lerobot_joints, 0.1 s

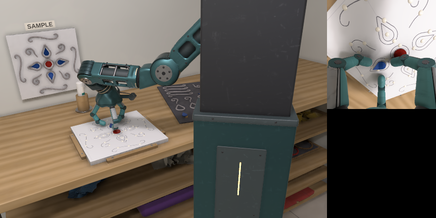R joints -92 37 57 -38 -109 -73, 133 469 21, 0 0 -100, -92 39 0, 47, tips 0 -32 137, 27 16 137, -28 16 137. Torso joints 705. Base. Camera -808 30 538, 89 22 -41, 22 -97 -4
{"j1.pos": -91.5, "j2.pos": 37.0, "j3.pos": 57.1, "j4.pos": -38.3, "j5.pos": -109.0, "j6.pos": -73.3, "grip.pos": 32, "thumb_x.pos": 0.0, "thumb_y.pos": -31.9, "thumb_z.pos": 136.7, "index_x.pos": 27.2, "index_y.pos": 15.7, "index_z.pos": 136.9, "middle_x.pos": -27.6, "middle_y.pos": 16.0, "middle_z.pos": 136.8, "t1.pos": 705.0, "forward.pos": 0.0, "left.pos": 0.0, "turn_left.pos": 0.0}

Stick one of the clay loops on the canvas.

{"j1.pos": -90.4, "j2.pos": 34.2, "j3.pos": 64.5, "j4.pos": -39.7, "j5.pos": -110.5, "j6.pos": -79.4, "grip.pos": 32, "thumb_x.pos": 0.0, "thumb_y.pos": -32.2, "thumb_z.pos": 137.1, "index_x.pos": 27.3, "index_y.pos": 16.0, "index_z.pos": 136.8, "middle_x.pos": -27.7, "middle_y.pos": 16.2, "middle_z.pos": 136.7, "t1.pos": 704.9, "forward.pos": -0.2, "left.pos": 0.0, "turn_left.pos": 0.0}
